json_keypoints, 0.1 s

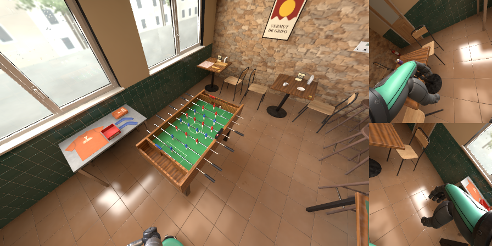R 456 -111 285, 1 0 -100, 100 0 1, 57, tips 15 11 125, 21 83 125, 4 83 125, -12 84 122, -27 82 111. L 452 270 282, 0 0 -100, -100 1 0, 57, tips 15 -11 125, 21 -83 125, 4 -83 125, -12 -84 122, -27 -86 109. Base. Camera -176 -349 1436, 14 -66 -74, -99 -14 -6
{"right": {"points": [455.8, -111.1, 404.6, 418.1, -111.5, 284.3, 494.8, -111.4, 284.8], "thumb": [15.1, 11.0, 124.5], "index": [21.0, 82.6, 125.2], "middle": [4.1, 82.9, 125.5], "ring": [-12.4, 83.9, 121.7], "little": [-26.9, 82.2, 111.0]}, "left": {"points": [452.4, 270.6, 401.6, 413.7, 270.3, 281.6, 490.8, 269.7, 281.5], "thumb": [15.2, -11.0, 124.6], "index": [21.0, -82.6, 125.2], "middle": [4.1, -83.5, 125.4], "ring": [-12.3, -83.6, 121.6], "little": [-27.2, -85.8, 109.1]}, "base": [0.0, 0.0, 0.000]}

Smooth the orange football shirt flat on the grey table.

{"right": {"points": [457.0, -112.0, 403.9, 419.0, -112.3, 283.7, 496.2, -112.3, 284.1], "thumb": [14.7, 10.7, 124.5], "index": [20.9, 82.8, 125.2], "middle": [4.1, 82.9, 125.4], "ring": [-12.4, 84.0, 121.7], "little": [-27.9, 85.6, 108.9]}, "left": {"points": [453.6, 269.6, 401.3, 414.7, 269.4, 281.4, 491.9, 268.8, 281.2], "thumb": [14.9, -10.7, 124.5], "index": [20.9, -82.8, 125.2], "middle": [4.1, -82.8, 125.4], "ring": [-12.4, -83.4, 121.6]}, "base": [37.0, 3.1, -0.045]}
